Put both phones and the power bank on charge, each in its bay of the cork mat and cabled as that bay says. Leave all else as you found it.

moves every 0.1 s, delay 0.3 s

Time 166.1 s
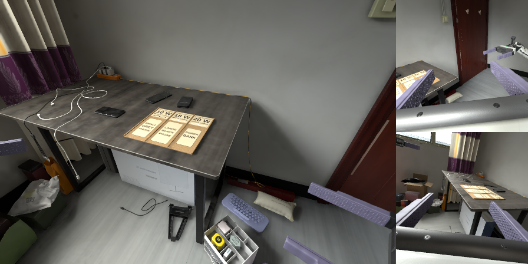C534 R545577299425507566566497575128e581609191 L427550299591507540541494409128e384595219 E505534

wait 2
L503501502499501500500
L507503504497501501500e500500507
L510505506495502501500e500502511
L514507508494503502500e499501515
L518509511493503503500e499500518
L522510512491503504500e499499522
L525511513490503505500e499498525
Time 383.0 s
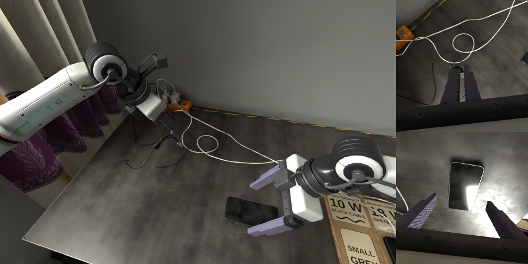C544 R534620302459591510476500403112e623564251 L482594351536588530564500423009e398560292 E505544

R500510500
hold
hold
R500500500500500500460
R500500500500500500460
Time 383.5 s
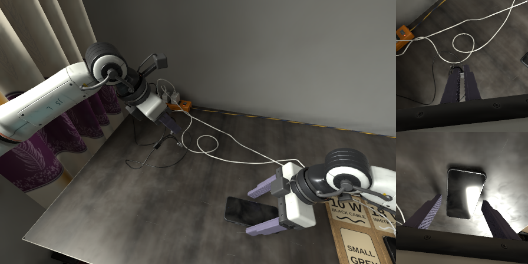C544 R534627302459591510476500403092e622567250 L482594351536588530564500423009e398560292 E505544

R500500499500500500460
R500500499500500500490
R500500500500500500490
R500500500500500500490
hold
hold
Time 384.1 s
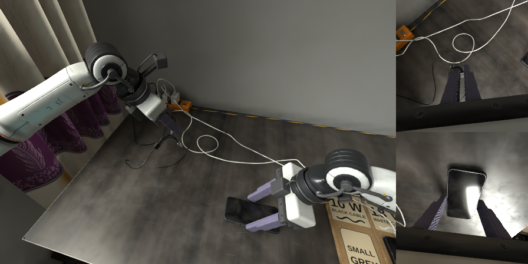C544 R534627302459591510476500403071e622567250 L482594351536588530564499423009e398560292 E505544

hold
hold
hold
R500491500 L503496496502502498500
R500482500e502491505 L507491491504505495500
R499470501501498500500 L511484484507509491500
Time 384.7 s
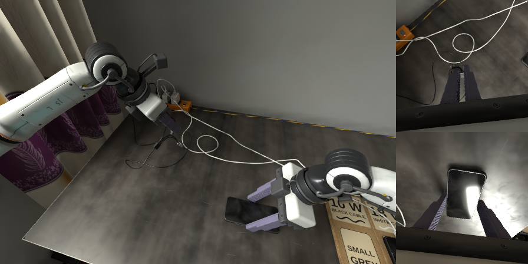C544 R534627302459591510476500403071e622567250 L482594351536588530564500423009e398560292 E505544

R499464501502495500500 L516478478510512487500
R498470503506490500500 L518473474512514485500
R497482505509484500500 L519472472512516484500
R496490505511479499500 L519472472512516483500
R496494506513477499500 L519472472512516483500
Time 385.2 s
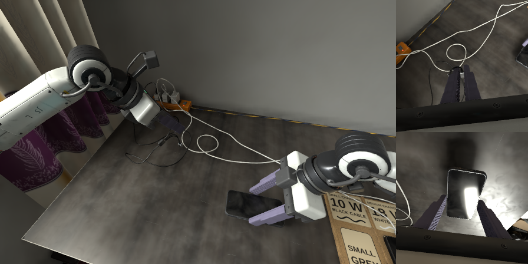C544 R534615302459590510479502402071e623562252 L486587345551579534554501416009e392561287 E505544

R495495506513477500500 L519471470512516484500
R496495506513477500500 L519471470512516484500
R496495506513477500500 L518471470512516483500
R495495505513477500500 L517472471511516484500
R495495505513477499500 L515478474510514486500
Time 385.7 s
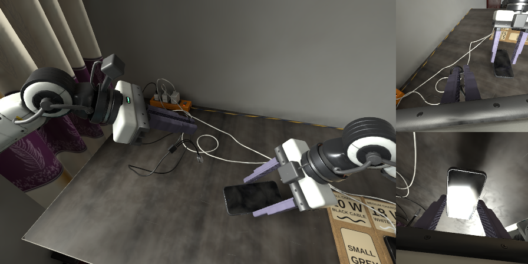C544 R532609305455588513517522404071e623560253 L497572329581551529528509405009e382566275 E505544

R495495506513477499500 L513486480509511489500e505513494
R495494505513477500500 L510495489506507492500
R496494505514477500500 L508504496503504496500
R496495506515478499500 L507512501
R496495506516478499500 L506517504
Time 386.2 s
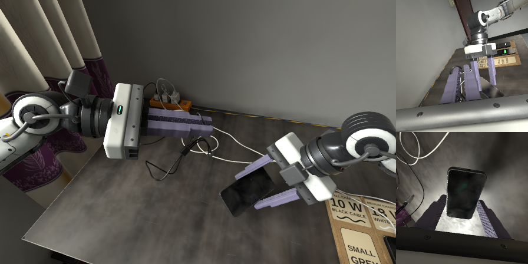C544 R529607308450586513556543429071e622561255 L505559315597523513507524403009e382573269 E505544

R496494506516478499500 L505518505500500500500
R496494506516479499500 L505515504
R495494506516479499500 L503509502
R495495505516478500500
R495495505516478500500 L500500500
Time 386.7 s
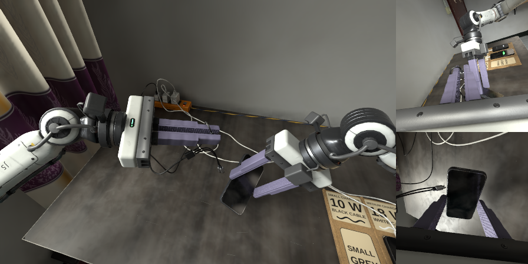C544 R527604311446583514578556473071e622561255 L509565315598518510504527404009e385578268 E505544

R496495505516479499500
R495495505516479499500
R495494505516478499500e499498504
R496494505517479499500
R496494506517480499500
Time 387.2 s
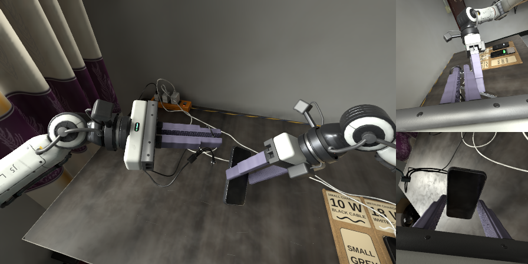C544 R525601314441579516580555524071e621561256 L510568316598518510505527404009e386580268 E505544

R496495506518480499500
R496495506519481499500
R496495505519481499500
R495494505519481498500
R495494506518481498500
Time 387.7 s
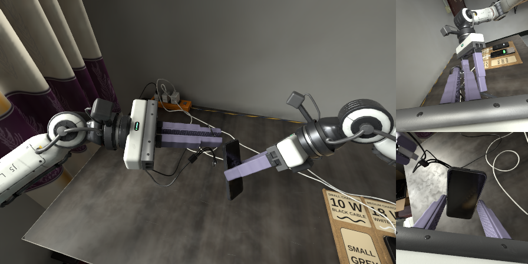C544 R522598317436575516562538568071e621561257 L510567316598518510505527404009e386579268 E505544

R495494506518481499500
R496494505519481499500
R496495505519481499500
R496495505518482499500
R496495505516483499500
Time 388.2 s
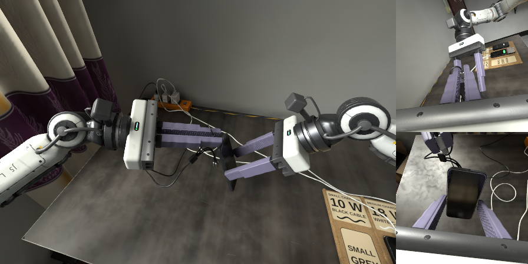C544 R519595320432571518532507594071e620563258 L510567316598518510505527404009e386579268 E505544

R497496503513487499500
R498497502508492500500
R499498501504496500500
hold
hold
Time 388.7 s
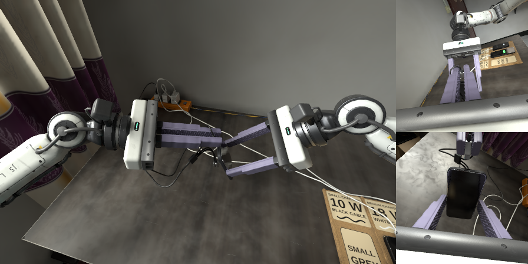C544 R517593323428567517501476597071e618564259 L510567316598518510505526404009e386579268 E505544

hold
L501503501498501500500
L502507501497503500500
L503507501496503500500
L502506501496502501500
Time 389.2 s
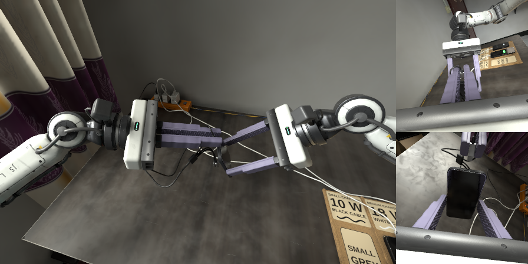C544 R517593323427566517497473596071e618564259 L510567316598518510505527404009e386579268 E505544

L501504501494502501500
L501503502493502501500
L501503502495501500500
L501502501
L501503501500500500500
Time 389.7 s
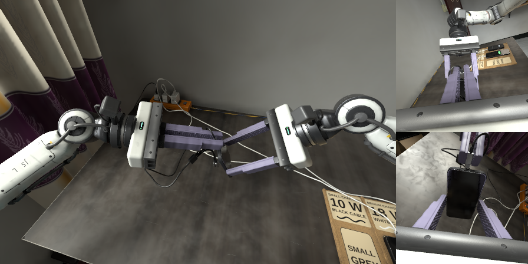C544 R517593323427566517498473596071e618564260 L511570316598520504500518402009e389581270 E505544

L501503502
L501502504
L501502505
L501501505
L501501506
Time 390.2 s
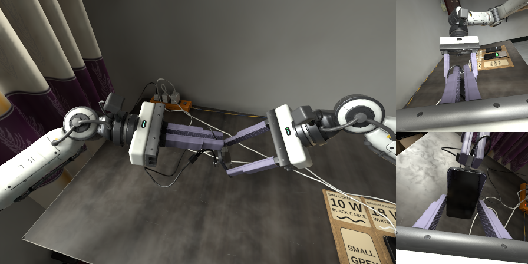C544 R518593323428567517498473596071e618564259 L511571317598520501499514401009e390581271 E505544

L500501507
R497498497501498501500 L500502506503498500500
L500502504506497500500
L500503502509496500500
L501505501509496500500
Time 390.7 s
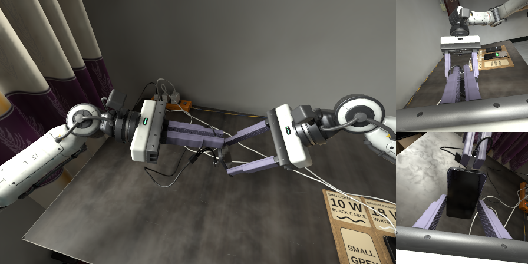C544 R518593324428567518499474596071e618564260 L512571318598520500498514401009e391581272 E505544

L501507499507497500500
L502508500504498500500
L503510501
L504512502
L504512503
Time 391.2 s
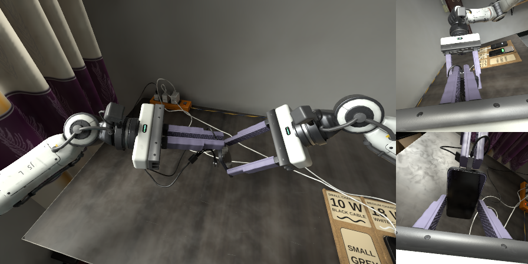C544 R518594324428567517498473596071e618564259 L512572318598518507502526403009e389582269 E505544

L503511503
L503511503
hold
hold
hold
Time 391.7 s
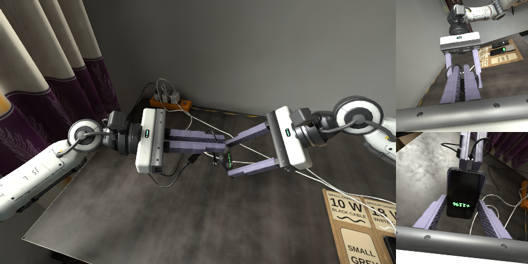C544 R519595324429568517498473596071e618564259 L513574318598517507503527404009e390584268 E505544

L501505501
L499501500
L499498499
L498496499
L498495498
R499497499 L499496499
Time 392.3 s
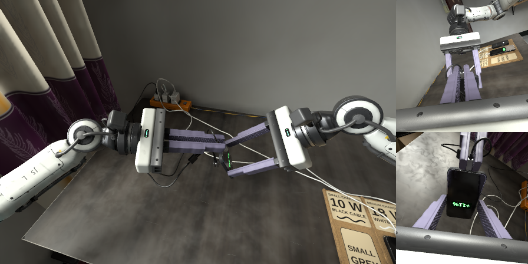C544 R518594323429568517498473596071e618564259 L512574318598517508503527404009e390584268 E505544

L499497499
hold
hold
L500499500500500500520
hold
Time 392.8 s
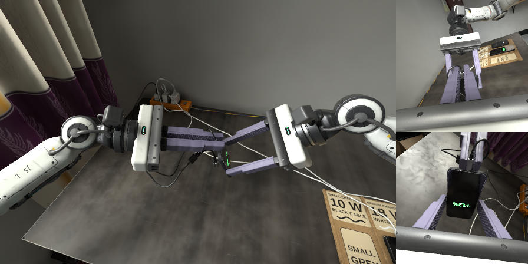C544 R517592323427566517497473596071e618564259 L512572317598519508503527404009e389582268 E505544

hold
hold
hold
hold
hold
hold
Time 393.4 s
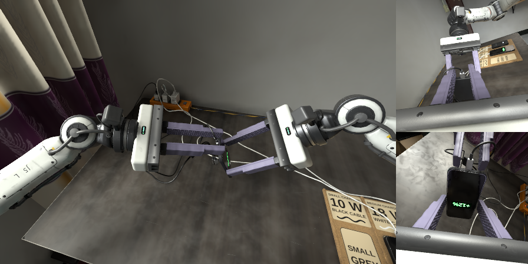C544 R517593323427566517497473596071e618564259 L512572317598519508503527404029e388582268 E505544

hold
hold
L498500500
L492498499
L483496499
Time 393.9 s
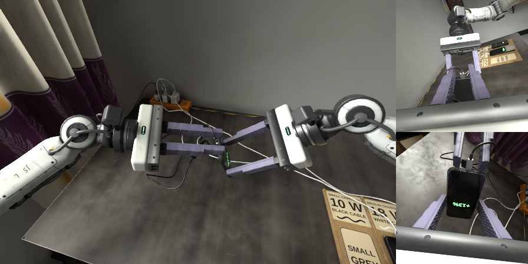C544 R517593323427566517497473596071e618564259 L512572317598519508503527404029e388582268 E505544

L470495498
L461494499500498501500
L463499502497495505500
R501500500500500500500 L471506506493493509503
R505500499498503499500 L478512510490490512500
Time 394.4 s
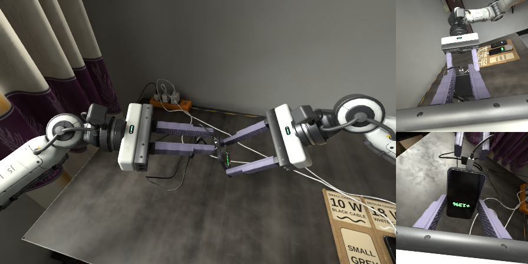C544 R517593323427566517497473596071e618564260 L504570316598519508503527404029e384580264 E505544

R509501497496506498500 L482516511489488514505
R516502495493509497500 L483517512489487514500
R522504493490513495500 L483517512489487514500
R526505491488515494500 L483517512489487515500
R528505491488516494500 L483517512489487515503
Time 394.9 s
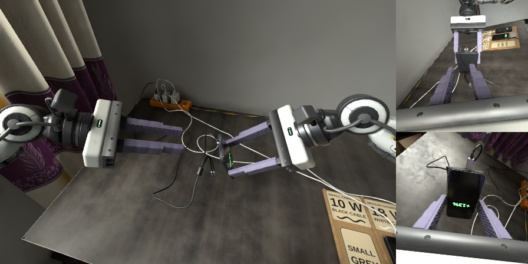C544 R519593322429568518501476597071e619563258 L489574320591538519515515402034e373566259 E505544

R528505491488516494500 L482517512489487515500
R528505490487516494500 L481516511489487515500
R528505490487517493500 L481516510489487514500
R528505490488517493500 L481516510489487514500
R528505489488516494500 L482516509488487515500
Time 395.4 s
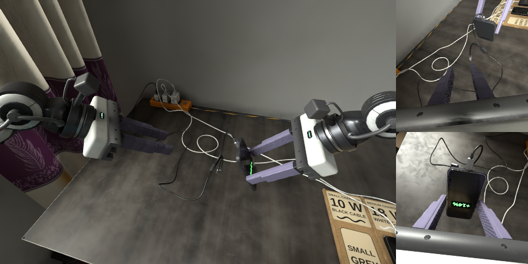C544 R533596318443579520527495596071e624558253 L479584327570565529536502407037e373560265 E505544

R528505489487516494500 L482515509488487515503
R528505490487516493500 L481515509489487515500
R528504489488516493500 L481515509489487515500
R528504488488517494500 L482513508490488514500
R528504488488517494500 L483512507491489513500
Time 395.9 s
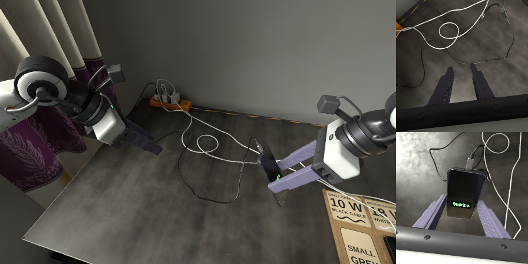C544 R549599312459590515556512582071e628553249 L469592332542587526558496419037e381559277 E505544

R527504488487516493500 L487509505493492510500
R527504489487516493500e502492499 L492506503495495507500
R527504489488516493500e502493498 L496503501498497504500
R527503488488516494500
R527504487488516494500
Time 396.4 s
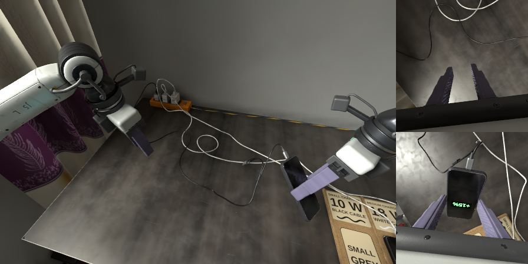C544 R564602305474597503581520556071e629550247 L460599336515598515575499434040e390557287 E505544

R527503488488517493500 L500500500
R527503488487517493500
R526503488487516493500
R526503487488516493500
R526502487488516493500
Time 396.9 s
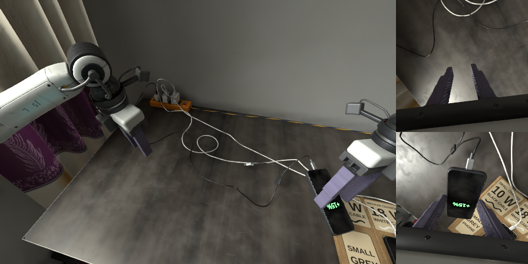C544 R579604299484598486596518522071e630548245 L459600337511598514577500436040e392557288 E505544

R525503487488516493500
R522505486489515494500
R516507484491511495500
R509509482494507496500
R502513481497504498500
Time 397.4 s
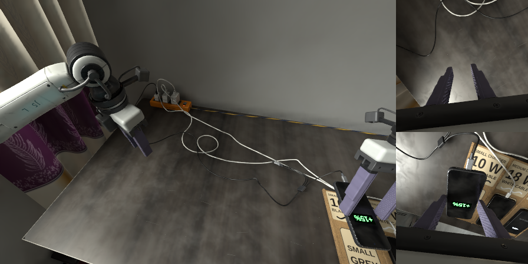C544 R593606292489594467599507488071e630548245 L459600337511598514577500436040e391557288 E505544

R497516478
R495517476499501500500
R494518476
R495515480500500500500
R496511485
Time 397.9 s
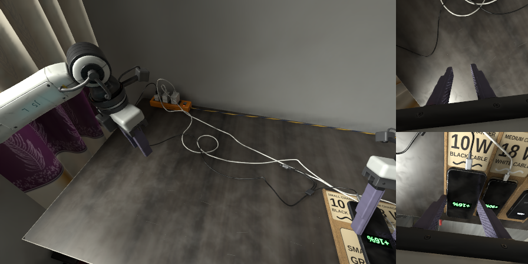C544 R597613281490591459597500475071e632548239 L459600337511598514576500436040e391557288 E505544

R498506492
hold
R500499500
hold
hold
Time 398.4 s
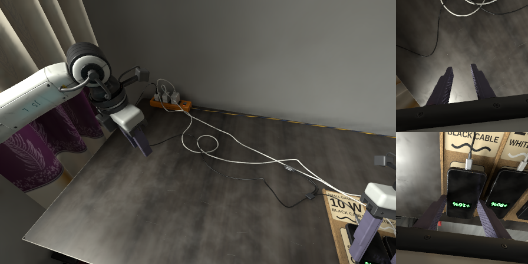C544 R595620272490591459597500475071e634547232 L459600337511598514577500436040e391557288 E505544

hold
hold
R500505500
R500510500499500500500
R500513500
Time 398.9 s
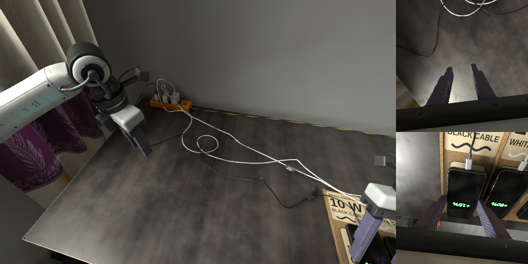C544 R595620272490591459597500475071e634547232 L459600337511598514577500436040e392557288 E505544

R500512500
R500507500
R500502500500500500512
hold
hold
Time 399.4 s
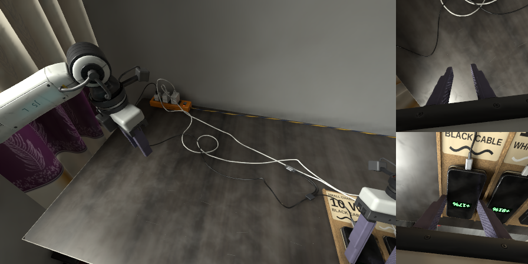C544 R595625272489590458597500475071e633549233 L459600337511598514576500436040e391557288 E505544

hold
hold
hold
hold
hold
